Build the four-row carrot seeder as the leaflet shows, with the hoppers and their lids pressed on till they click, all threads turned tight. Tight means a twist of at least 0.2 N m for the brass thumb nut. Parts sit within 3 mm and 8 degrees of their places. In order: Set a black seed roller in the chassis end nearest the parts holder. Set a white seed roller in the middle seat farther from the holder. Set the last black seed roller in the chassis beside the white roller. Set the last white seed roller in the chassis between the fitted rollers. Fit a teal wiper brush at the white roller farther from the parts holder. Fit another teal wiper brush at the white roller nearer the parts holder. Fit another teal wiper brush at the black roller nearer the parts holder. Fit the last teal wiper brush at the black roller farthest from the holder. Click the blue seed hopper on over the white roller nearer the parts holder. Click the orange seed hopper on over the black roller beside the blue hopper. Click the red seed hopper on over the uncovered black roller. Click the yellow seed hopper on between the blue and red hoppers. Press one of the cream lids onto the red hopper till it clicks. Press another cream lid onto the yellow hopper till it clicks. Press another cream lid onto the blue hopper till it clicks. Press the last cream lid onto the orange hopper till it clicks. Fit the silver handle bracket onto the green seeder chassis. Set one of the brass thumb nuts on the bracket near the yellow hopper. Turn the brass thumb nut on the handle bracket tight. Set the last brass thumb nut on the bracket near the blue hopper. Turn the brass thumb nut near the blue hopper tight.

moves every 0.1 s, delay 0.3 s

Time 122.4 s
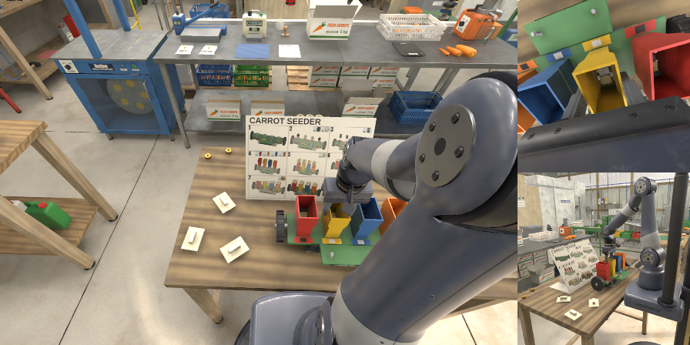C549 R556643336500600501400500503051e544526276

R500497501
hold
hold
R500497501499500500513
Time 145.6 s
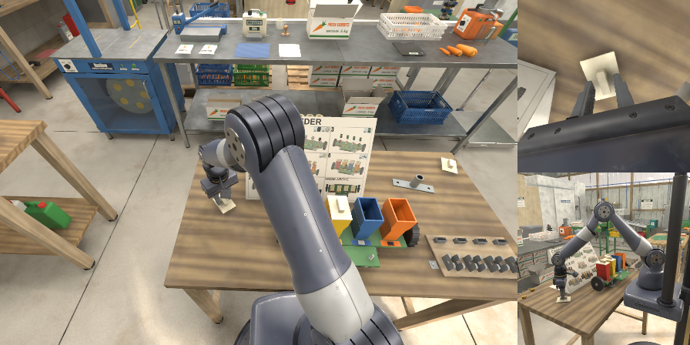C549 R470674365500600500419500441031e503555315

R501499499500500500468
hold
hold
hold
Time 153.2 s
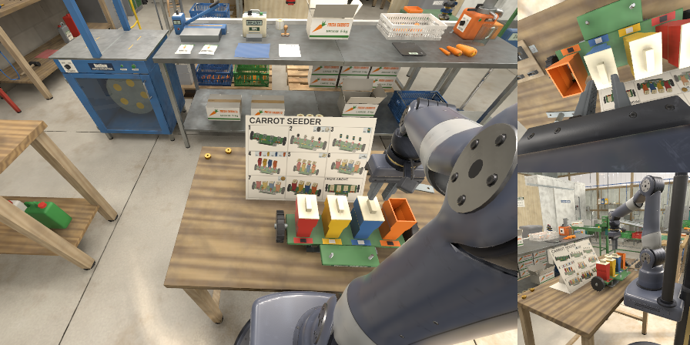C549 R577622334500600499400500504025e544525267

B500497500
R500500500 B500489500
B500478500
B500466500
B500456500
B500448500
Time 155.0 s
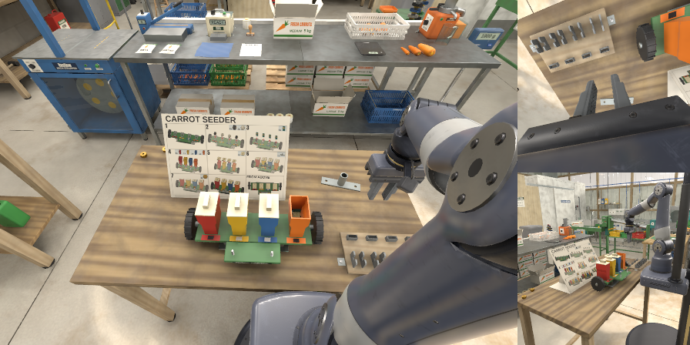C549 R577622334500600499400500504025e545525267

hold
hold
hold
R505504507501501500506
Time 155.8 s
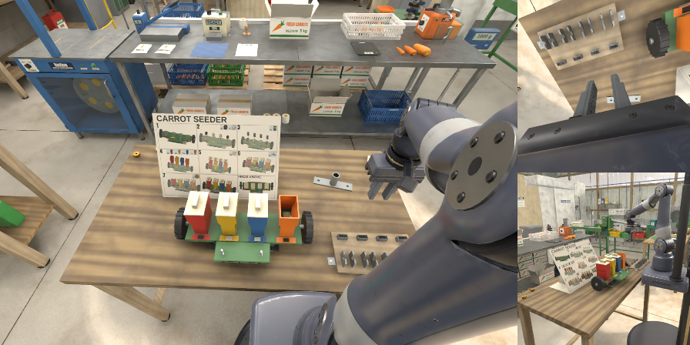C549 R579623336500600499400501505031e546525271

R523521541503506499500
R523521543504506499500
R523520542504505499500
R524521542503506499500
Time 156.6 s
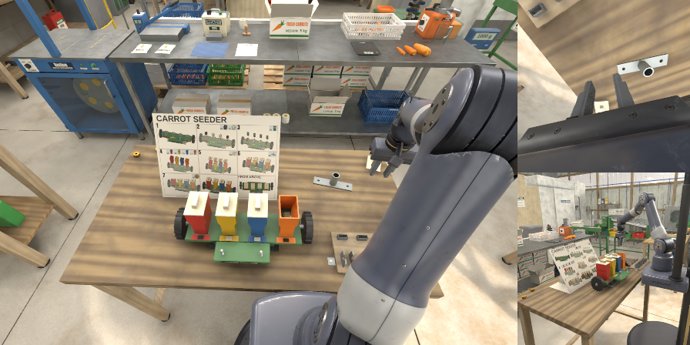C549 R598641372502600506402500522031e564541305

R524520541503506499500
R524521542504506499500
R524521542504506499500
R522522539503505498500
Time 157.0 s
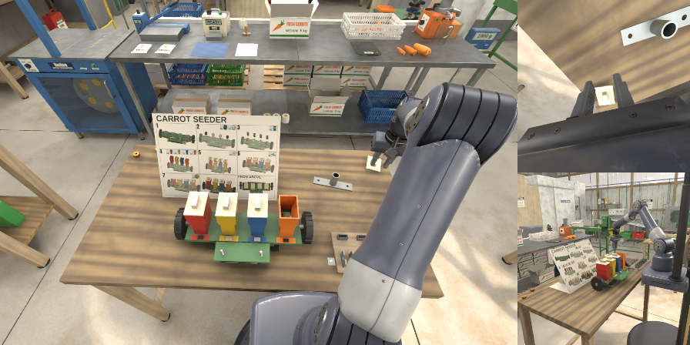C549 R609651390504599510405500530031e572555319

R520524535503504498500
R513524523502503499500
R506520509
R501510502
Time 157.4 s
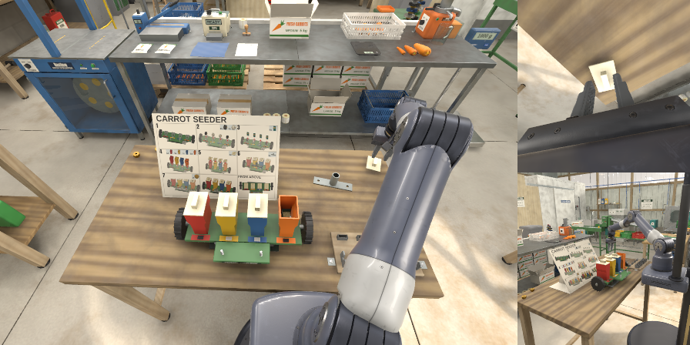C550 R619661408506599514407500538031e578576330

R500502500
R499499499501500500500
hold
R500499499
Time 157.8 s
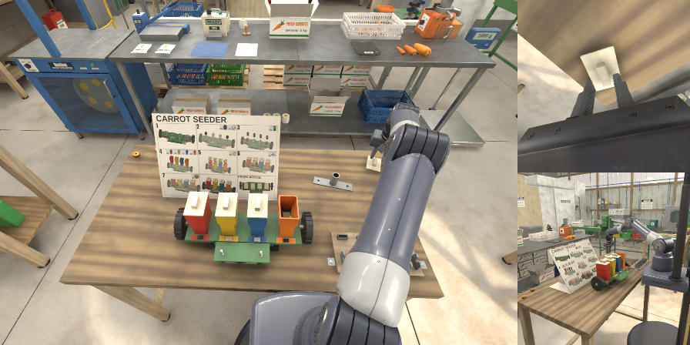C550 R621668412507599515408500540031e580582333

hold
hold
hold
R499499499
hold
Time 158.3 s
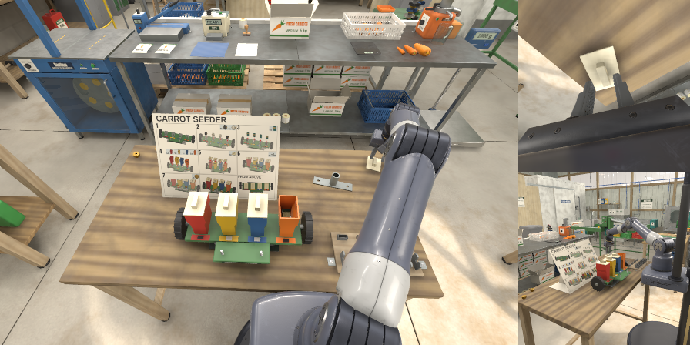C550 R621669412507599516408500540031e580581333

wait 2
R499504499
R499510498
R499514498
R499512499
R500507499
hold
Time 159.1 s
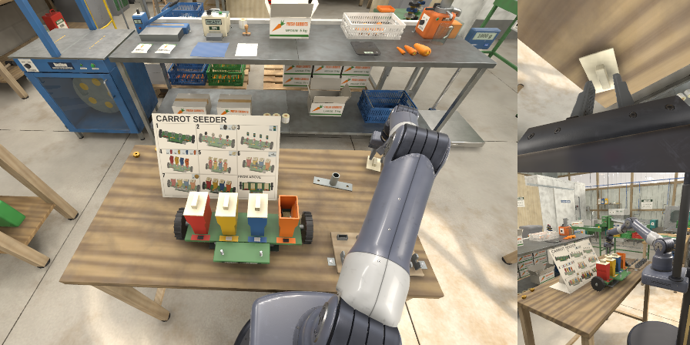C550 R621672412507599516408500540031e580583333

hold
R499499499500500500468
hold
hold
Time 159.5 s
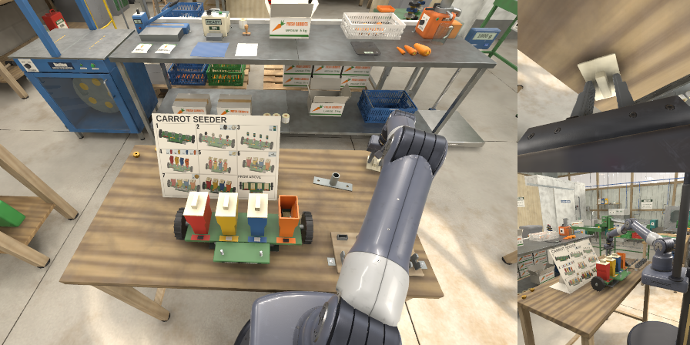C550 R621675412507599516408500540031e580584333

hold
hold
hold
hold
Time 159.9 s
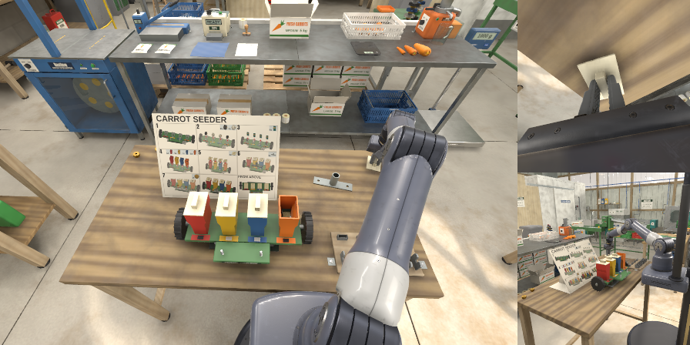C550 R621675412507599516408500540013e580584333

hold
R500489499
R498478498
R489470491500499500500
R478467482500497500500
R468471475500496500500
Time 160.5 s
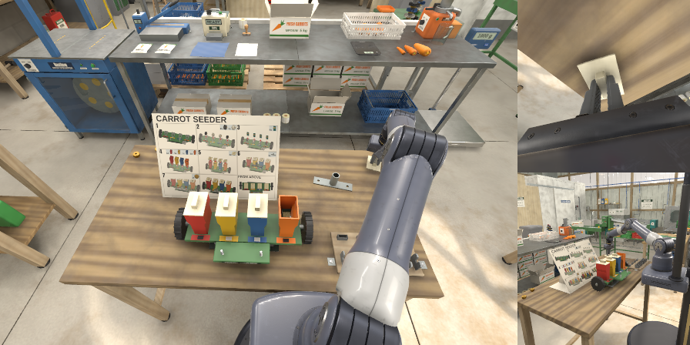C550 R621672412507599516408500540012e579581332

R462478470500496500500
R461482468499496500500
R462482469499496500500
R461482469500496500500
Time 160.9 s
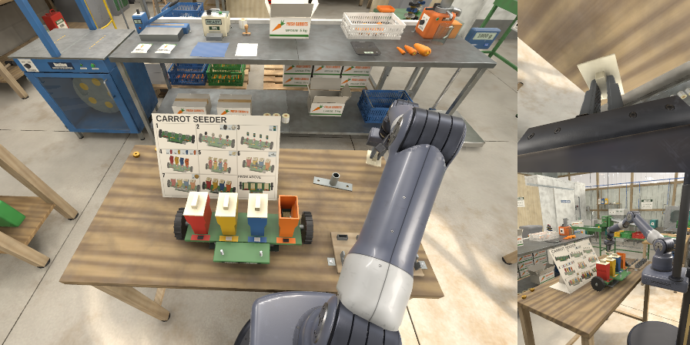C549 R610659404506598516406500535012e571561324

R461482469500496501500
R461482468500496501500
R461482468499496500500
R461482469499496500500
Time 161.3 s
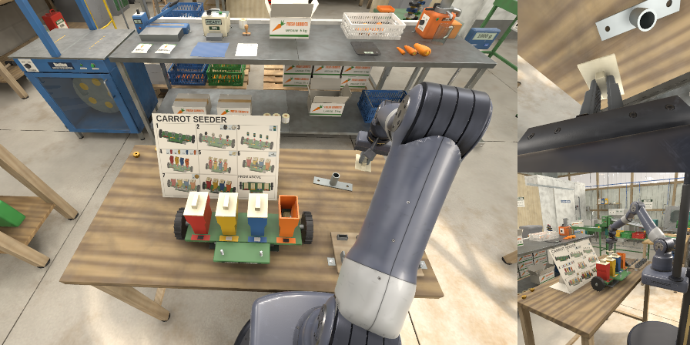C549 R593652390506598517405501530012e561546313

R462482469500496501500
R462482469500496501500
R462483470499496500500
R461482469499496500500
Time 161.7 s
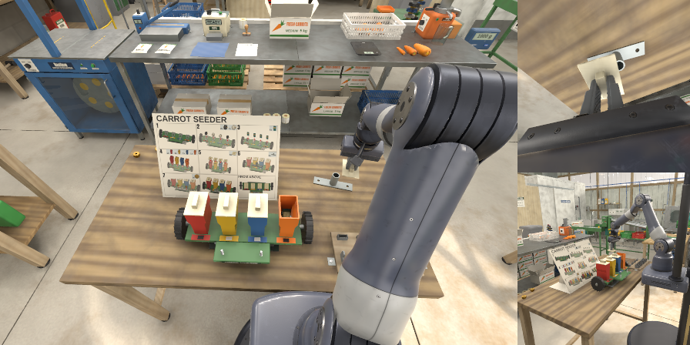C549 R575644377505598517403501524012e552535299

R461482469500496501500
R462482470500495501500
R463483470500496500500
R463483469499496500500
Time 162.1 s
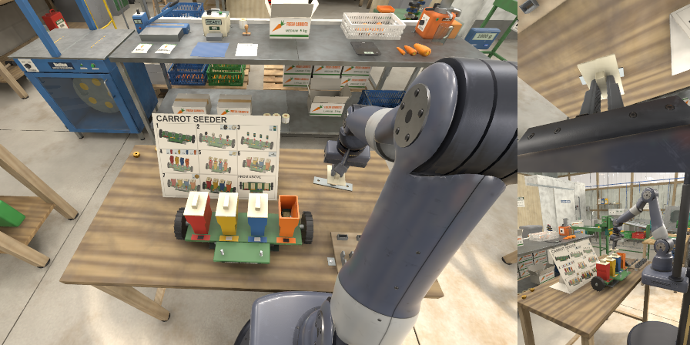C549 R558636363504598517402501518012e544528283

R462482469499496501500
R462482470500496501500
R463485471500496500500
R467494474499496500500
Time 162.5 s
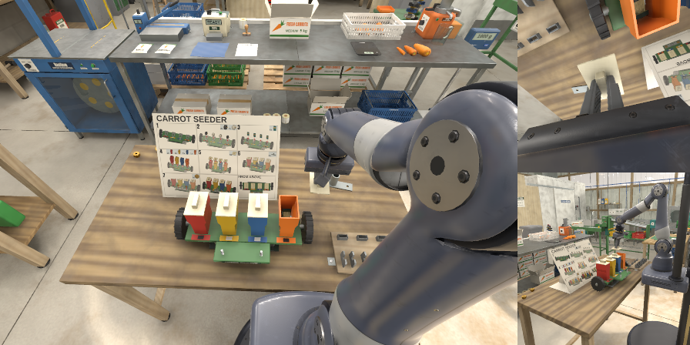C549 R541628350503598517401501511012e540525266

R473504480499497501500
R484513488
R494518495500499501500
R499512499
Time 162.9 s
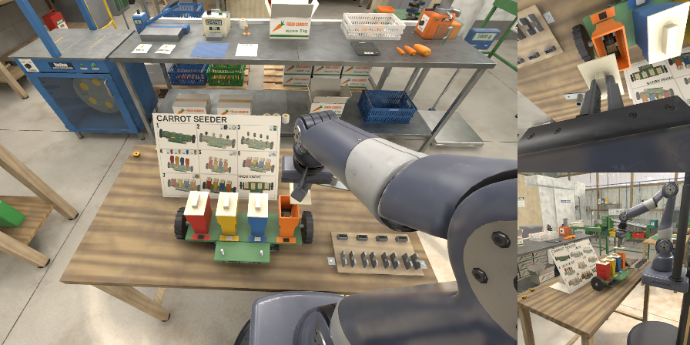C549 R525624338502599517400501505012e541524256

R500504500
R500500500
hold
hold
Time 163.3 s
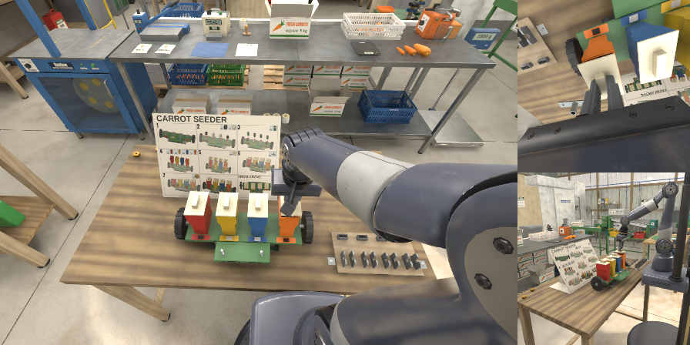C549 R522630336501599517400500504012e541524258

hold
hold
R501500501
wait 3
R500501500
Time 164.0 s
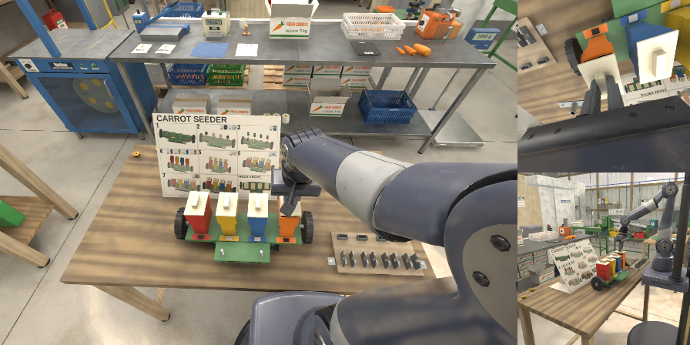C549 R522630336501599517400500504012e540524258

R499503501
R499506501
R500507500
R501509500
R501510500
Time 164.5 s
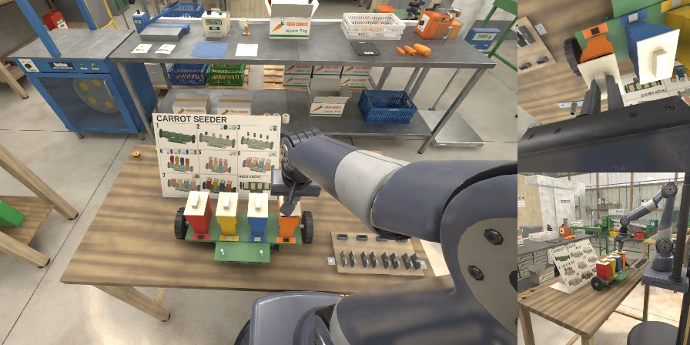C549 R522631336501599517400500504012e540524260

R501511501
R501512502
hold
hold
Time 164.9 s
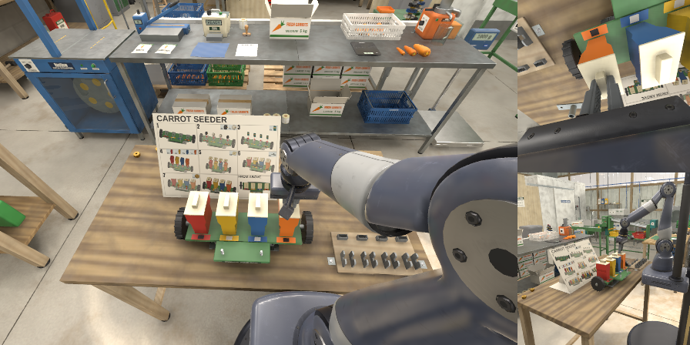C549 R522634337500599517400500504012e539524262

R500505501
R500499501
R501498501
R501497501
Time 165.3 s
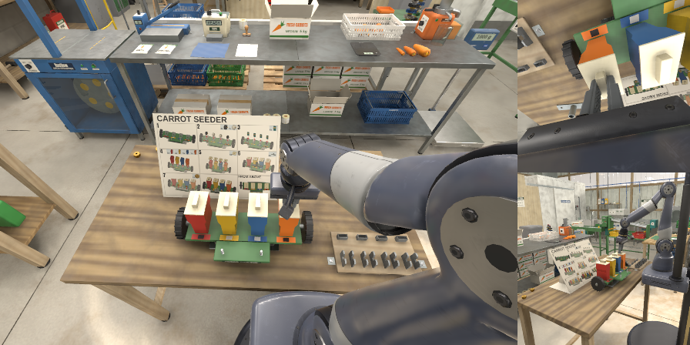C549 R522633336501599517400500504012e540524262

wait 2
R500497501500500499513
hold
R501497501500500500500
hold
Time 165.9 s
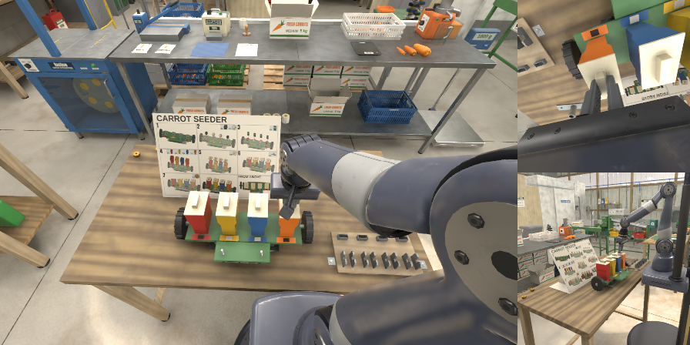C549 R522633336501599517400500504012e540524261

R501496499
R500487499
R502478502
R507474507499501500500
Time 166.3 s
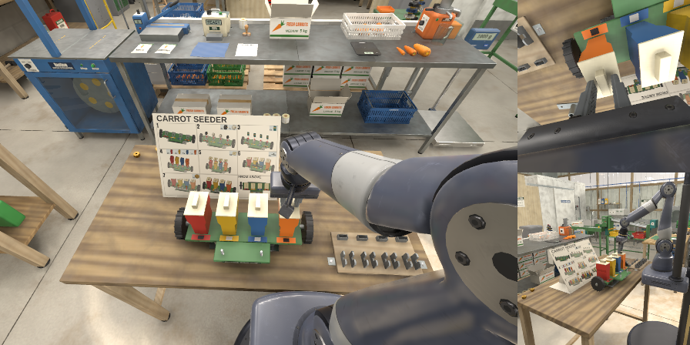C549 R522633336501599517400500504025e540524260

R515483514498502500520
R523502523498503500500
R529515529497504500500
R532521532497504500500
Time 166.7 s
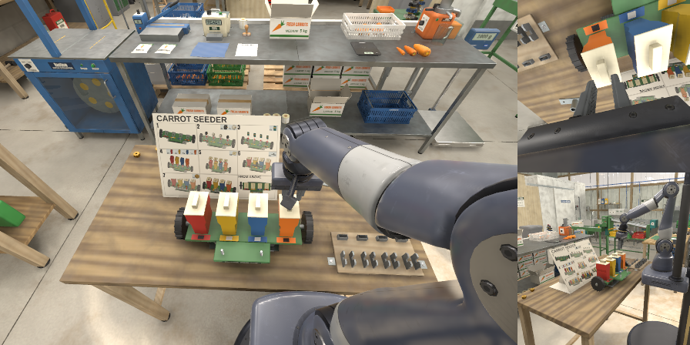C549 R524623339501599516400500505025e541524258

R533522532498504500500
R533522531498504500500
R533522532497504500500
R532522532497504500500
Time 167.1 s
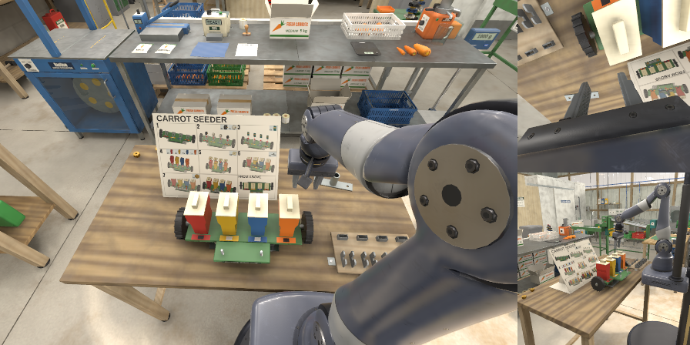C549 R537630351501599511401500510045e540526276

R532522532497504500500
R532521531498504500500
R532522531498504500500
R532522531498504500500
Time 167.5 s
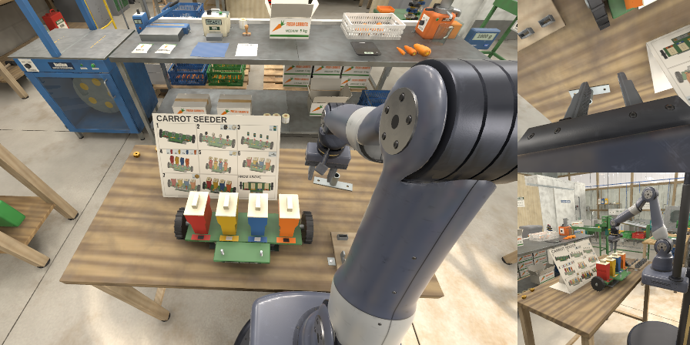C549 R551640365501600506401500517045e545533296

R531523531498504501500
R529525529498504501500
R522525522498503500500
R512522511
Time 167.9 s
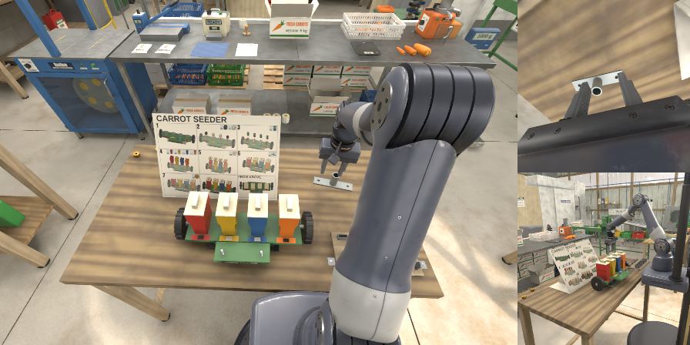C549 R566650379501600502403500523045e552543312

R505515503
R501506500
hold
hold
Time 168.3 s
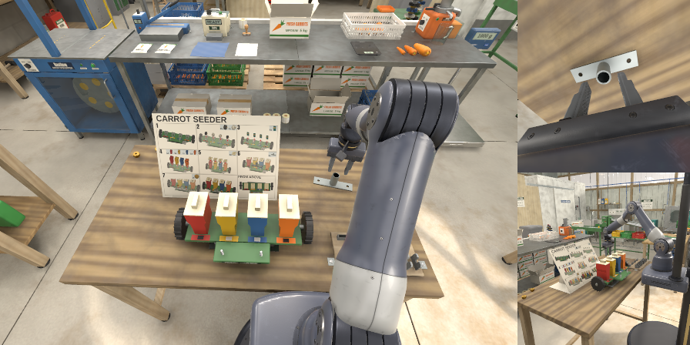C550 R574661387500600499403500526045e556552321

hold
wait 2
R500499498
hold
R500499498
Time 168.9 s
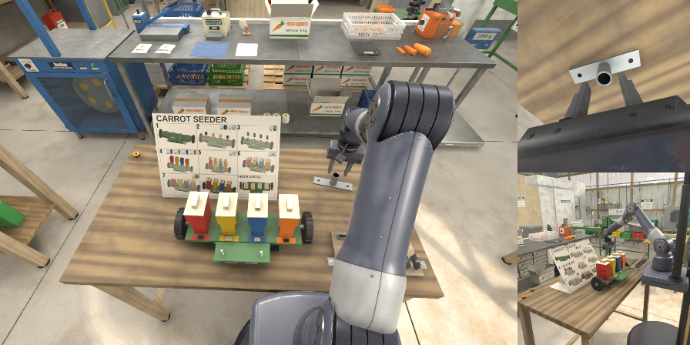C549 R574662387500600500403500526045e556552321

hold
hold
R500508500
R499516500
R499520500
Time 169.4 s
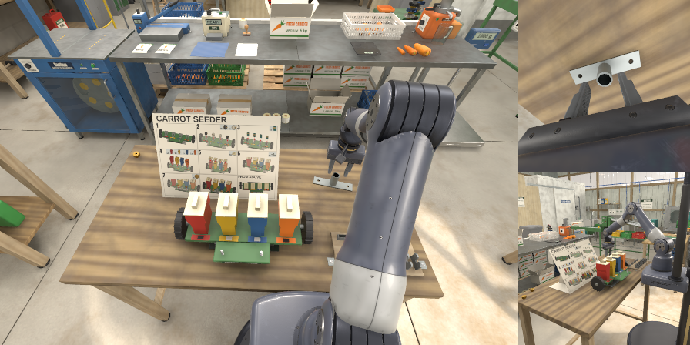C549 R574661387500600500403500526045e556552321

R500518499
R500510499
hold
R500499499
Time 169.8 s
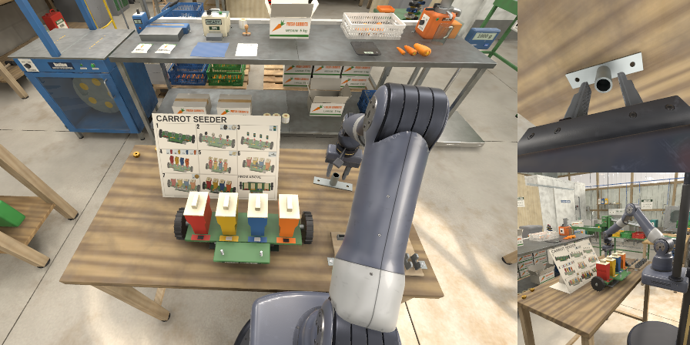C549 R573669387500600500403500526045e557556325

R500499499500500500460
R500499499500500500460
R500500499500500500460
R500500499500500500464
hold
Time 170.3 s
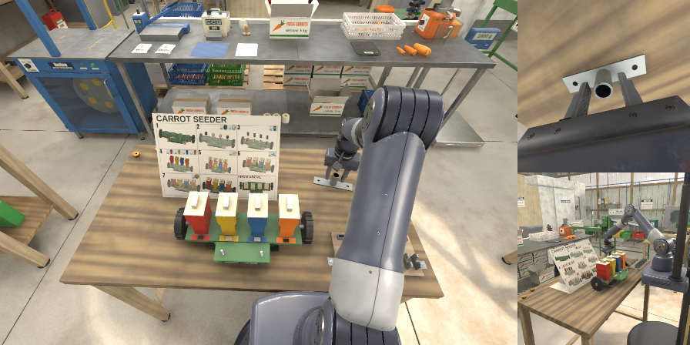C549 R573670387500600500403500526040e557556325

hold
hold
hold
R500489499
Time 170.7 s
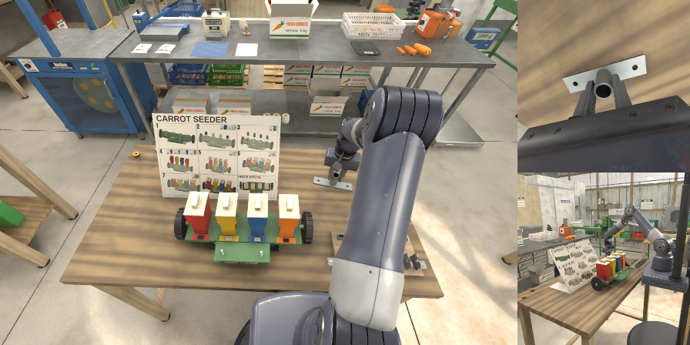C549 R573670387500600500403500526026e557556325

R500476499
R500460500
R500449499
R498445497
R494446494
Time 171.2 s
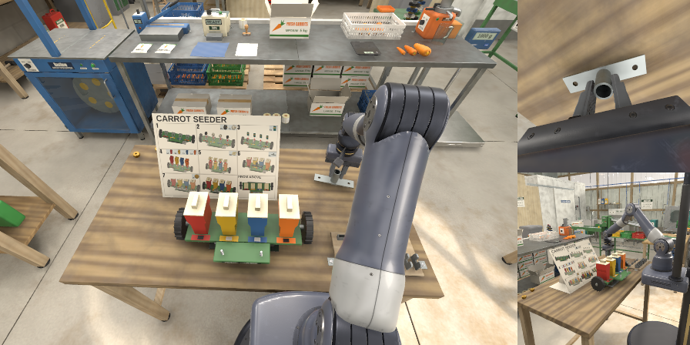C550 R573661387500600500403500526026e556552321

R486451487500499500500
R478456479500498500500
R470467472500498500500
R465475468500497500500
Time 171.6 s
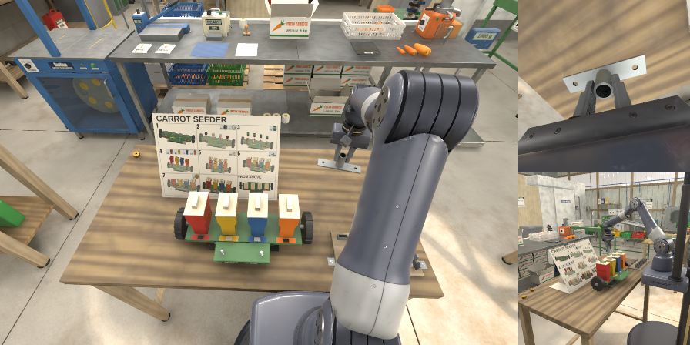C550 R570638384500600500403500525026e552542310

R462483465500497501500
R461486464500497501500
R460487463500497500500
R460487464500497500500
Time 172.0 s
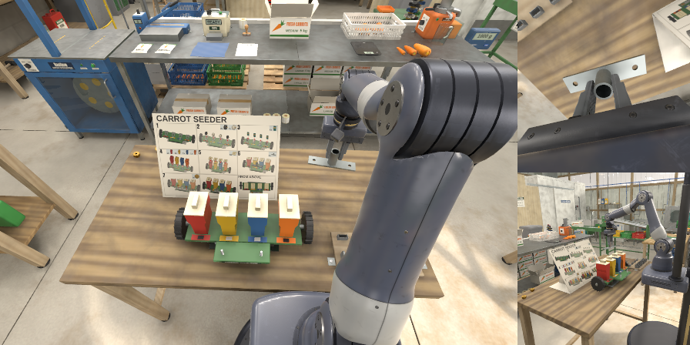C549 R555626371500600500402500521026e545532295

R461488464499497500500
R461488464499497500500
R461487465500497501500
R461487465500497501500
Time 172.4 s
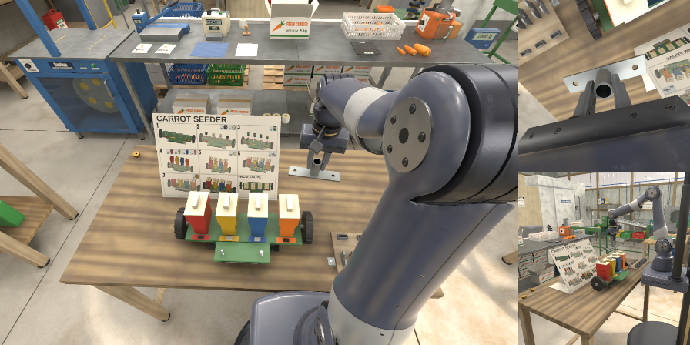C549 R537621356501600500401501517026e540527279

R461488464500497500500
R461488465500497500500
R461487466499497501500
R461488465499496501500
